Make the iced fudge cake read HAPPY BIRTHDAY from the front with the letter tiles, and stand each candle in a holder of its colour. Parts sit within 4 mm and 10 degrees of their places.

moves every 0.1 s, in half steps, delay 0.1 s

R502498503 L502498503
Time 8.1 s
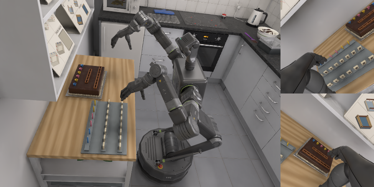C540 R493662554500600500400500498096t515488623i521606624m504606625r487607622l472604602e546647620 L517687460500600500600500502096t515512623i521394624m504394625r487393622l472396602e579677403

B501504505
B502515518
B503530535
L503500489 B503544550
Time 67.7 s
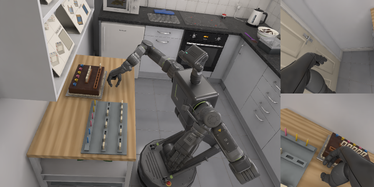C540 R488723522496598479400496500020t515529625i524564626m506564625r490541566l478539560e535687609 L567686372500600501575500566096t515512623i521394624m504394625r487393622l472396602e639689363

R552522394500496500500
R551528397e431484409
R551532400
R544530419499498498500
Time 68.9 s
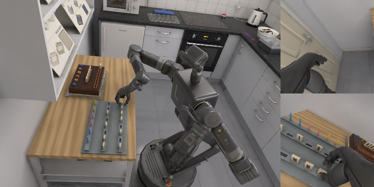C540 R503732493497598479400497497020t515529625i524564626m506564625r490541566l478539560e516686582 L567686371500600501575500566096t515512623i521394624m504394625r487393622l472396602e639689363

R499498503
hold
hold
R499498503
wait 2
R499514503
R499530503t500504500i500495500m500498500
R499540503500498500500t500506500i500493500m500495500
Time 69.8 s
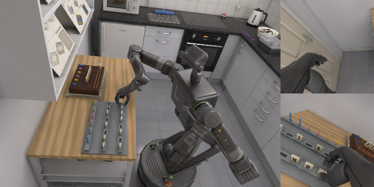C540 R503734493497598479400497497020t515529625i524564626m506564625r490541566l478539560e516686582 L567686371500600501575500566096t515512623i521394624m504394625r487393622l472396602e639689363

R499534503i500493499
R499522503t500505500i500493499m500495500
Rt500505500i500494500m500495500
R502500503t500501500i500499500m500495500
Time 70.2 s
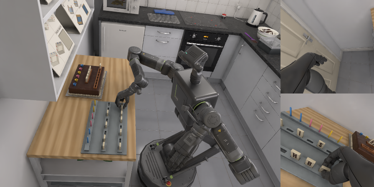C540 R502740493497598479400497496006t515536625i524555626m506558625r490541566l478539560e516690583 L567686371500600501575500566096t515512623i521394624m504394625r487393622l472396602e639689363

Rt500500499i500501499m500495500
Rt500506498i499496498m500499499
R499496503t501512496i499493498m500498498r500500498l501500498
R499476503t501517495i498490498m500496497r500500497
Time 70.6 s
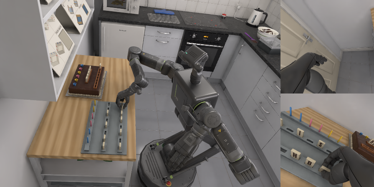C540 R503740493497598479400497496005t515535625i524555625m506556625r490541566l478539560e516690583 L567686371500600501575500566096t515512623i521394624m504394625r487393622l472396602e639689363

R499454506t501517495m500494497l501501497
R489436524r500500497
R476432545m499493497r500500497l501501498
R460446572r500500497l500500498
